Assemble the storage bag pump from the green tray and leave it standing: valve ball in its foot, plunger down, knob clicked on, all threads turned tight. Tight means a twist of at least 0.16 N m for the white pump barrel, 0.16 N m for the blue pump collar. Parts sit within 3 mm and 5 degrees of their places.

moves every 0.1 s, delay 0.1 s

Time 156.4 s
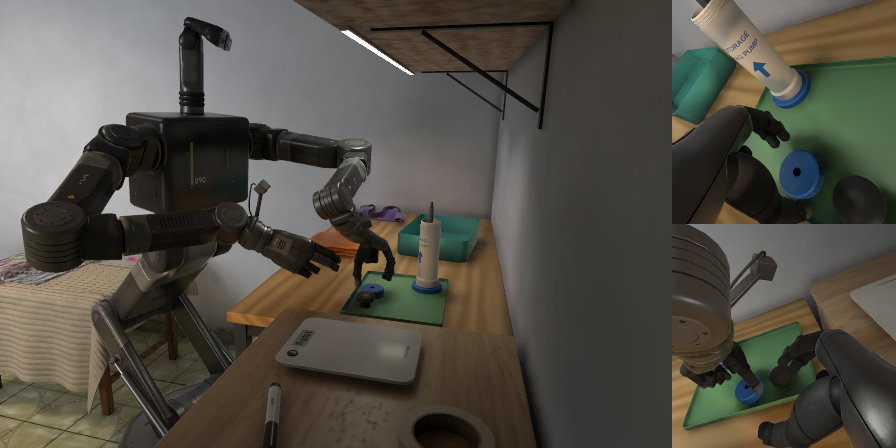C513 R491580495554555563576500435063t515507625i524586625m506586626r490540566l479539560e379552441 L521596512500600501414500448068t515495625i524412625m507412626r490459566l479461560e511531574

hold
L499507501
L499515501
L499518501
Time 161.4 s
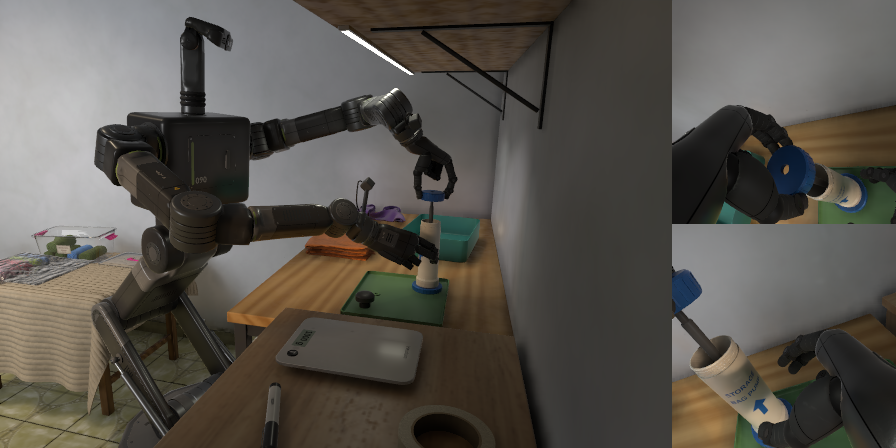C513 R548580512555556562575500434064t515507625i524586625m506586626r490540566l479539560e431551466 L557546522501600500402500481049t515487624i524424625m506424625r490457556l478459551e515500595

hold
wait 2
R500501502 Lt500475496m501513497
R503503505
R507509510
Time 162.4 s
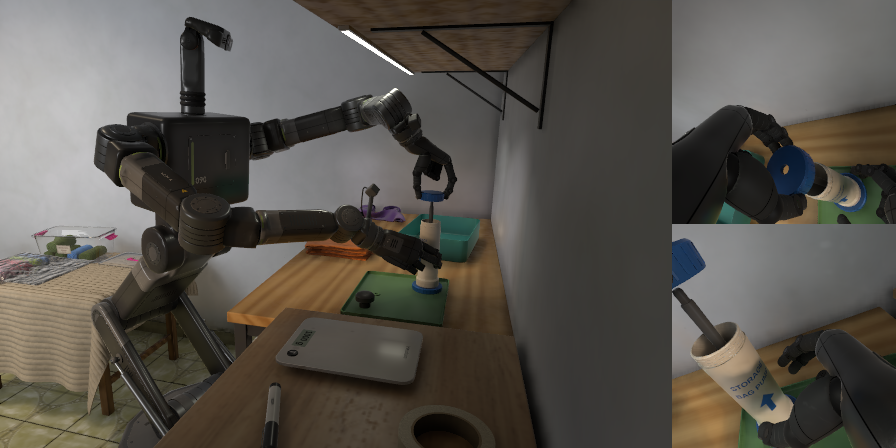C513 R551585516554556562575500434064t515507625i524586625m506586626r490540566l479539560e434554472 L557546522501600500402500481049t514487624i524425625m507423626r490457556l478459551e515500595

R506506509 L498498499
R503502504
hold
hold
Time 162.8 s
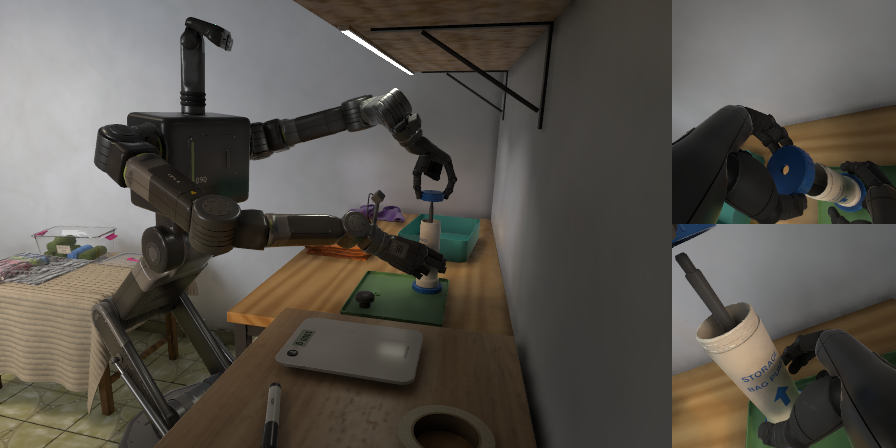C513 R555589520554556562575500434064t515507625i524586625m506586626r490540566l479539560e437555477 L557546522501600500402500481049t514487624i524425625m506424626r490457556l478459551e515500595

Rt500502500i500497500m501497500
Rt500508500i500491500m501491500
Rt500511500i500487500m500488500 Lt503476496
Rt500511500i500488500m500488500
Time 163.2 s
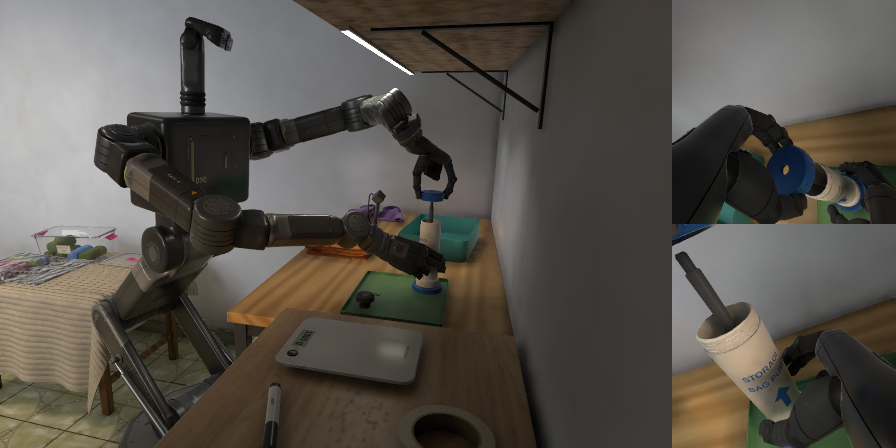C513 R555589520555556562575500434054t515512625i524580625m507581626r490540566l479539560e437555477 L557546521501600500402500481049t514487624i524425625m506424626r490457556l478459551e515500595

Rt500510500i500490500m500494500
Rt500500499i499500500m500499500
Rt501513498i499495499m500494498r500500498l500500499
Rt502526494i498489497m499488496r500500497l500500497
Rt503535490i499483496m499484494l501500497
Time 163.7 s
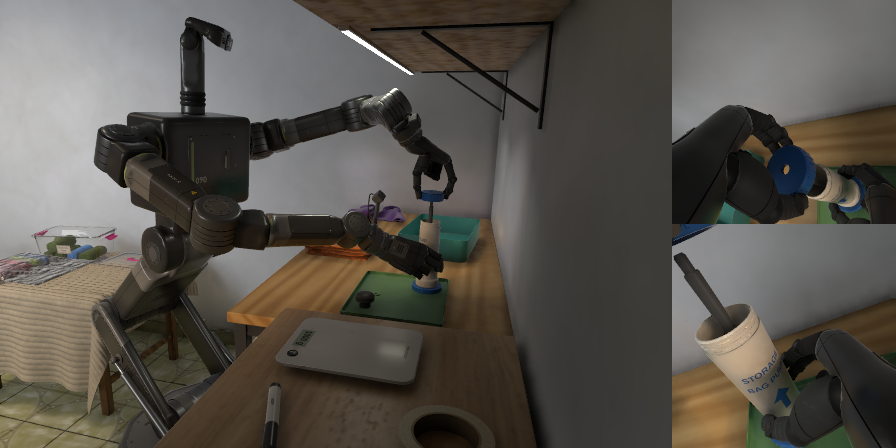C513 R555589520555556562575500434045t515515625i524575626m507575626r490540566l479539560e437555477 L557546521501600500402500481049t515488624i524425625m506424625r490457556l478459551e515500595

Rr500500497
Rt504535490i499481496m500482494r500500497l501501498
Rl501500498
Rr500500497l500500498
Rm499483494r500500497l500500498
Rt503534490i497483496m499484495l500500498 L498500500499501500500
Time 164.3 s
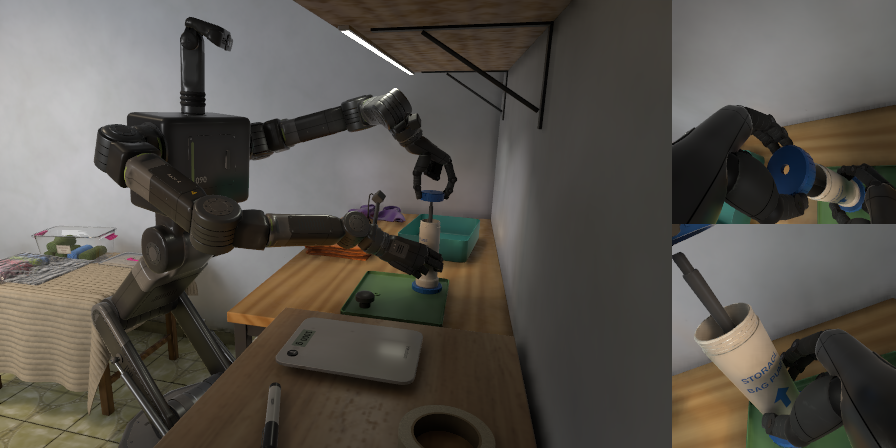C513 R555589520554556562575500434041t515517624i525574625m507573625r490540561l479540555e437555477 L557546521500600500402500481049t515488624i524425625m506424625r490457556l478459551e515500595

Rt503533490r500501497l500501498 L498502501
L498504501498500500500
L498505501
Rt503532491r499501499l500501499 L498505500
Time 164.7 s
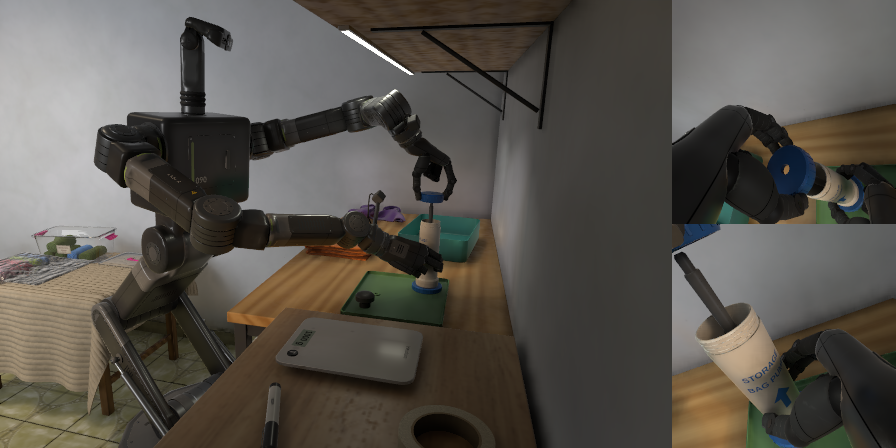C513 R555589520555556562575500434041t515517624i523574625m507573625r491541557l479541552e437555477 L556547522500600499402500482049t515488624i524425625m506424625r490457556l478459551e515501596

L499505500
L499505500
Rr500502499 L499505500
L498505500
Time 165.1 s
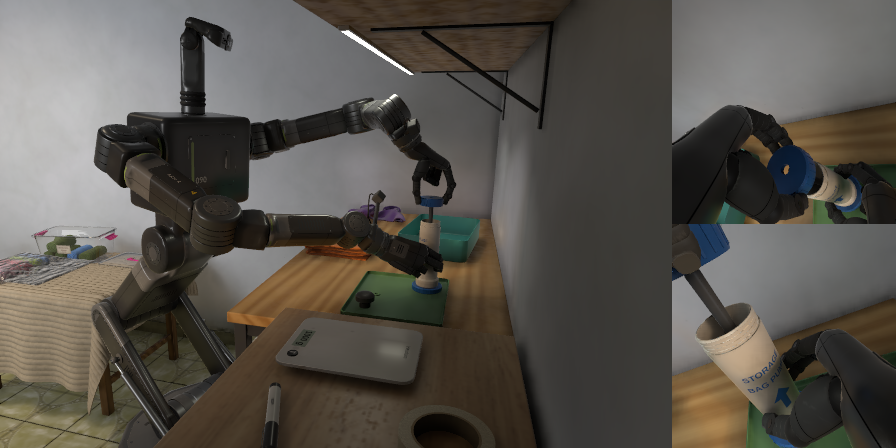C513 R555589520555556562575500434041t515517624i523574625m506573625r490542556l478541551e437555477 L556550522500600498402500481049t515488624i524425625m506424625r490457556l478459551e516502596

L498505500
L498505500
L499505500
L499505500
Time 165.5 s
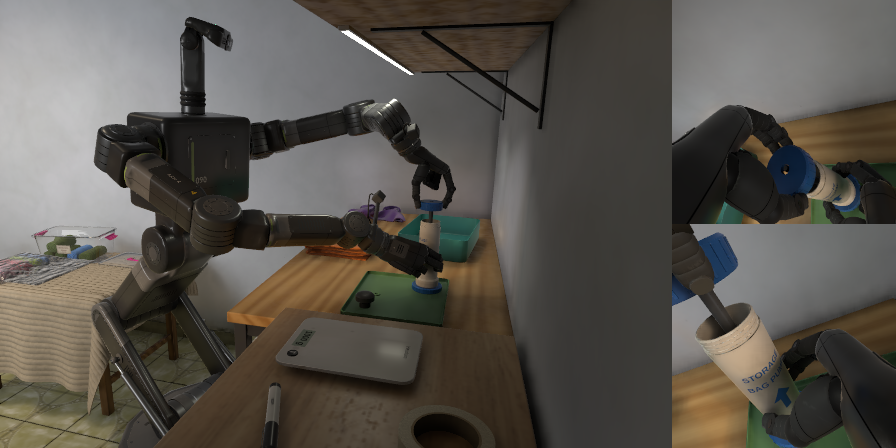C513 R555589520555556562575500434041t515517624i523574625m506573625r490543556l478542551e437555477 L556552522500600498402500481049t515488624i524425625m506424625r490457556l478459551e516503596

L499505500
L498504500
L498505500
L499505500e500501500
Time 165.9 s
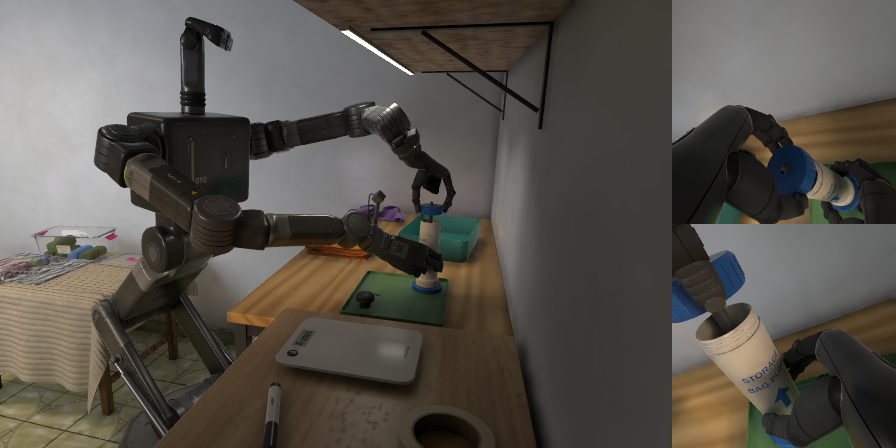C513 R555589520555556562575500434041t515517624i523574625m506573625r490543556l478542551e437555477 L556555522500600498402500481049t515488624i524425625m506424625r490457556l478459551e516505596

L499505500e500501499
L498504500e500500498
L498504500
L498505500
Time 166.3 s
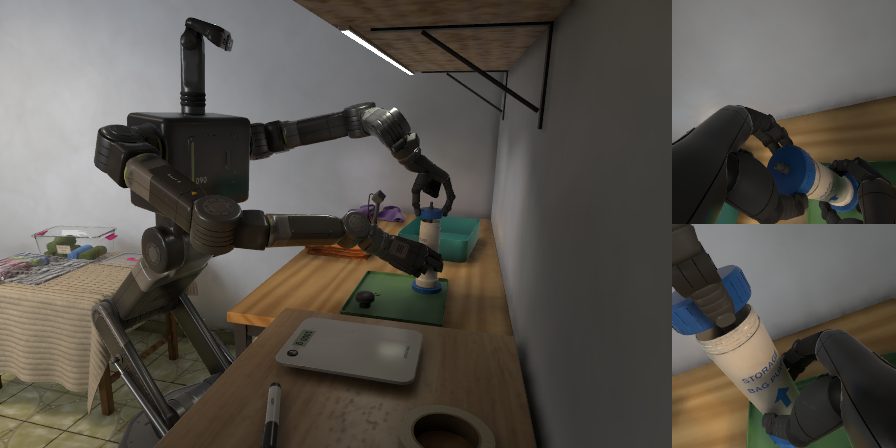C513 R555589520555556562575500434041t515517624i523574625m506573625r490543556l478542551e437555477 L556557522500600498402500481049t515488624i524425625m506424625r490457556l478459551e516505597

L499505500
L499505500
L499505500
L498504500
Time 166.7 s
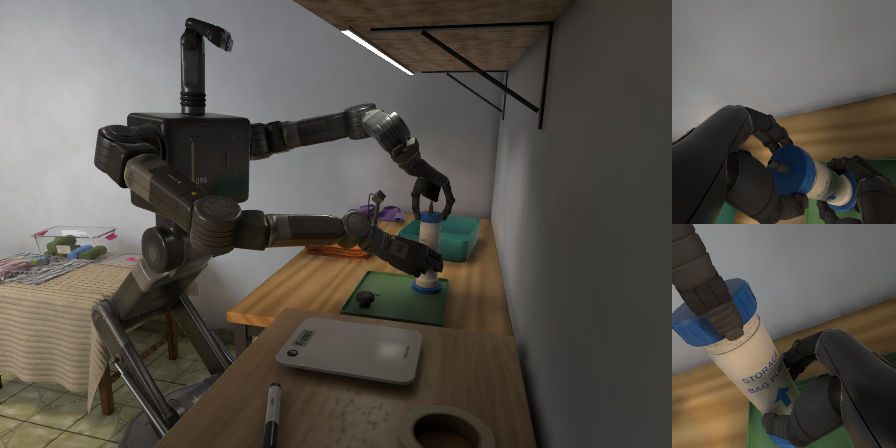C513 R555589520555556562575500434041t515517624i523574625m506573625r490543556l478542551e437556477 L557559522500600498402500481049t515488624i524425625m506424625r490457556l478459551e516506597

L498504500
L499499500t501474496i498512498
hold
hold
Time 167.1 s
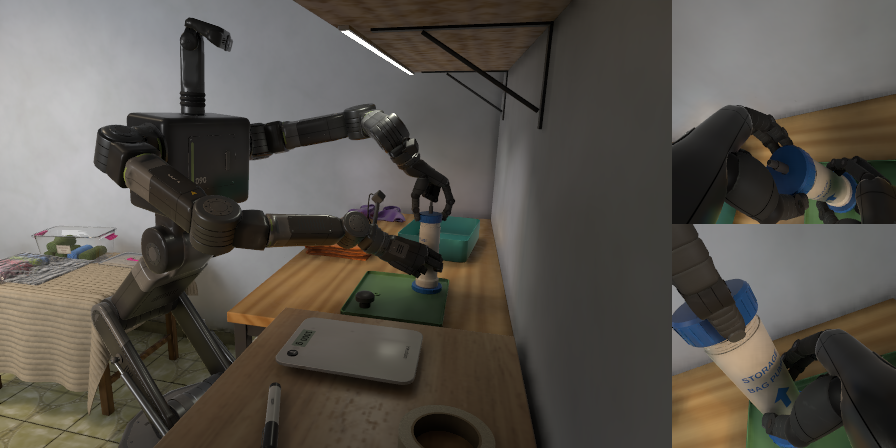C513 R555589520555556562575500434041t515517624i523574626m506573625r490543556l478542551e437556477 L556560522501600498402501481048t516488624i524425625m506424625r490457556l478459551e517506597

hold
L498499500
hold
Lt500472495i499513498m500513497
L499500499
hold
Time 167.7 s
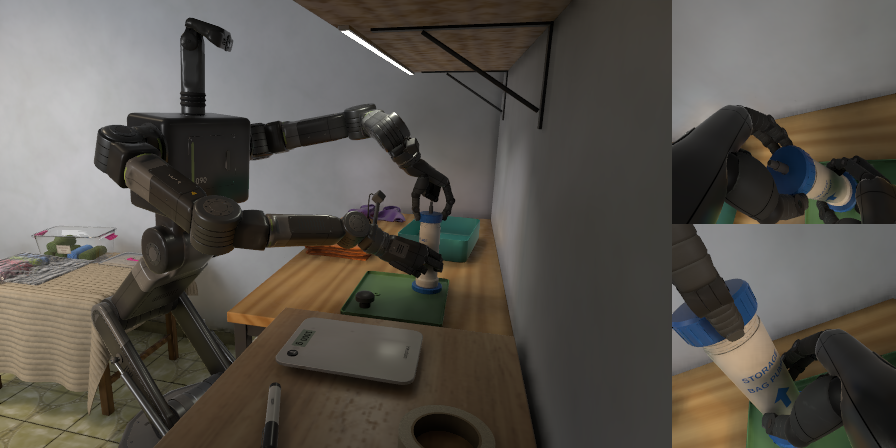C513 R555589520555556562575500434041t515517624i523574626m506573625r490543556l478542551e437556477 L557559522501600498402500481048t515488624i524425625m506424625r490457556l478459551e517506597

L499500500t502474495
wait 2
L498499500t502475496i498512498m500512497
hold
L497500500
hold
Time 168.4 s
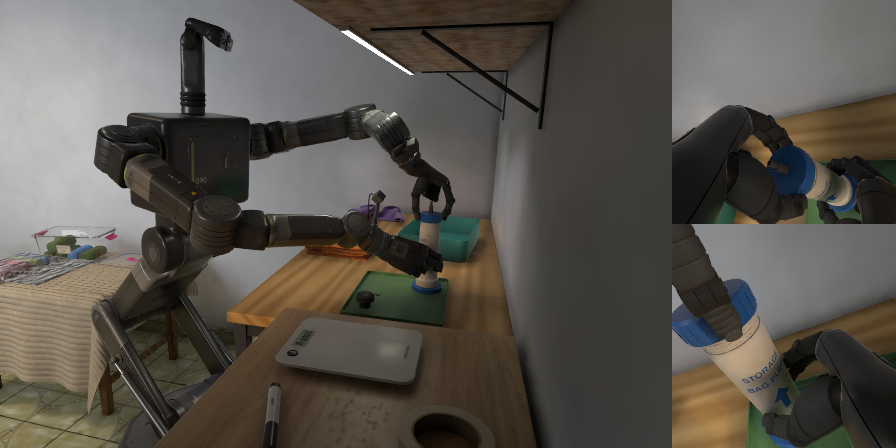C513 R555589520555556562575500434041t515517624i523574625m506573625r490543556l478542551e437556477 L556559522501600498402500481049t514488624i523425626m507424625r490457556l478459551e517506597

L498500499
hold
L499500499
hold
L500500500
hold
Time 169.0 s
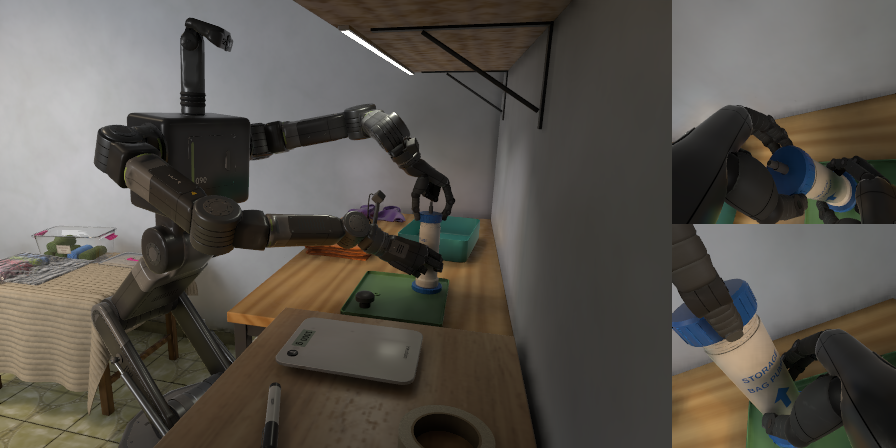C513 R555589520555556562575500434041t515517624i523574626m506573625r490543556l478542551e437556477 L556559522501600498402500481049t514488624i523425626m507424625r490457556l478459551e516506596

L499500500
hold
L498500500
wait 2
Rt502531491i499483496m499485495
L499503500
L499505500
L499507501
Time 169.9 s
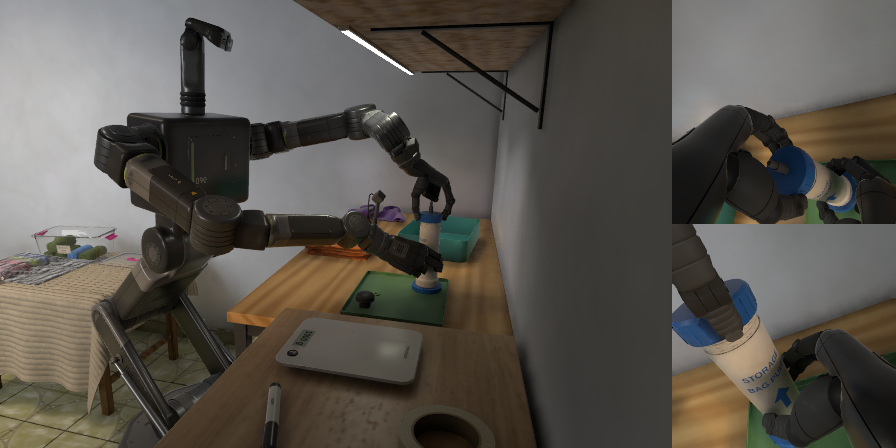C513 R555589520555556562575500434041t515517624i524574626m506573625r490543556l478542551e437556477 L557559522501600498402500481049t514488624i523425626m507424625r490457556l478459551e517506596

L499508501
L499499500500500500500
hold
hold
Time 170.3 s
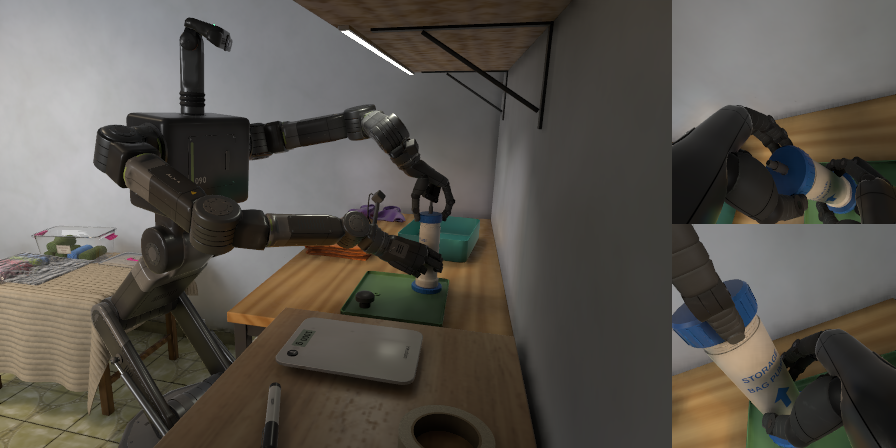C513 R555589520555556562575500434041t515517624i524574626m506573625r490543556l478542551e437556477 L557560522501600497402501481048t514488624i523425625m507424625r490457556l478459551e517507597

hold
Lt503475496
hold
hold
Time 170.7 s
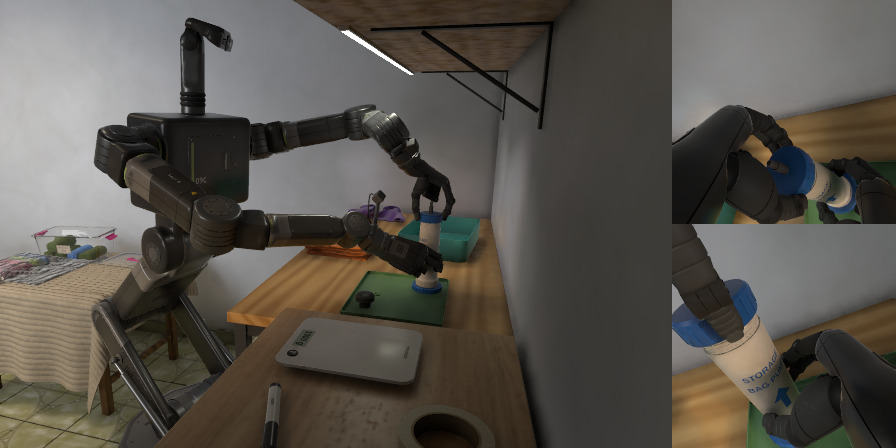C513 R555589520555556562575500434041t515517624i524574626m506573625r490543556l478542551e437556477 L557559522501600497402501481049t514488624i523425625m507424625r490457556l478459551e517506597

L499499500
hold
L499500500501500500500
hold
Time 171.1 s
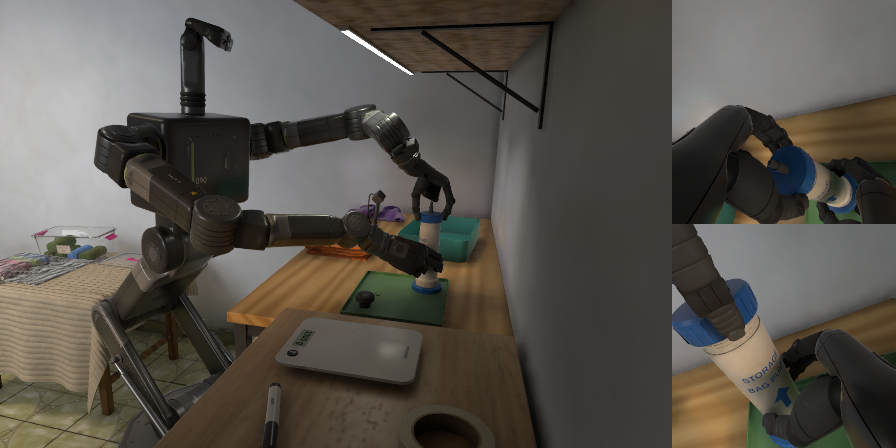C513 R555589520554556562575500434041t515517624i524574626m506573625r490543556l478542551e437556477 L557559522501600497402501481049t516488624i523425626m507424625r490457556l478459551e517506597

hold
L498499501
hold
L498500500
L498500499t501474496
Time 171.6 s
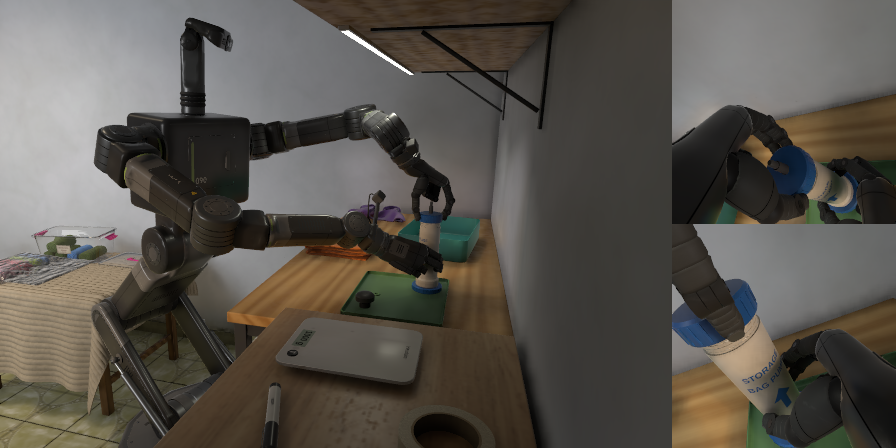C513 R555589520554556562575500434041t514517624i524574626m506573625r490543556l478542551e437556477 L557559522501600498402501481049t516488624i523425626m507424625r490457556l478459551e517506597

hold
L499499499
hold
L499500499
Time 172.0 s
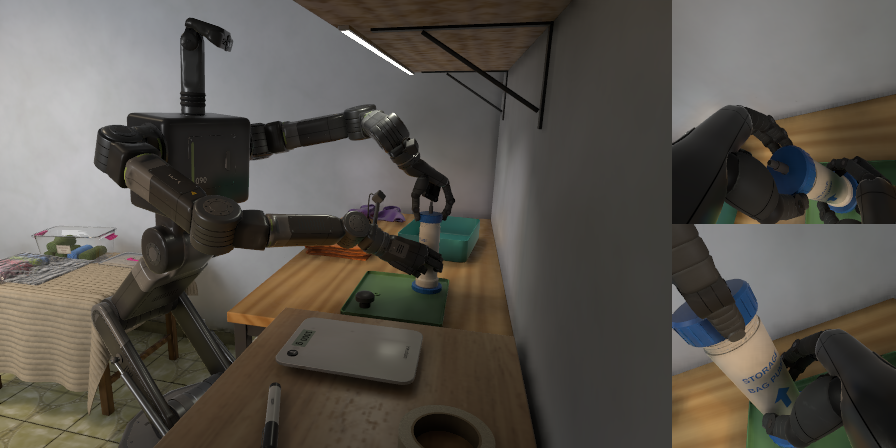C513 R555589520554556562575500434041t514517624i524574626m506573625r490543556l478542551e437556477 L557559522501600498402501481049t516488625i523425626m507424625r490457556l478459551e517506596

L499500500
hold
hold
Lt500475496
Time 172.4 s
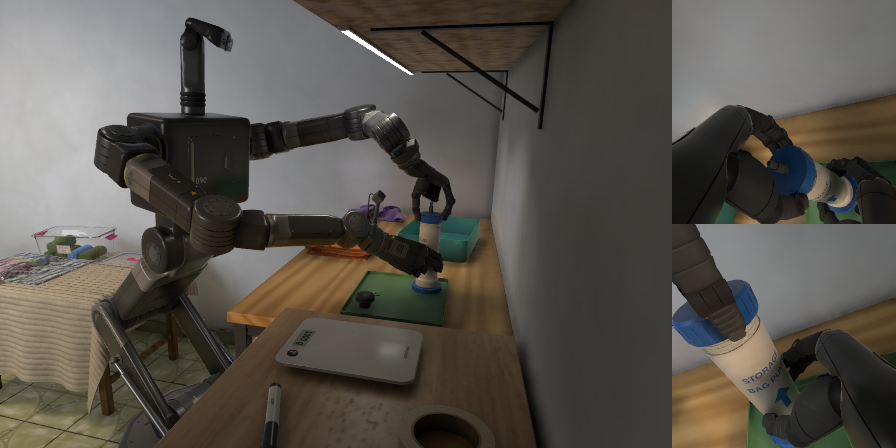C513 R555589520554556562575500434041t514517624i524574626m506573625r490543556l478542551e437556477 L557560522501600498402501481049t516488625i523425626m507424625r490457556l478459551e517507596

hold
L498498500
hold
hold
L498498500500523501500t501479497i499511498m500511497
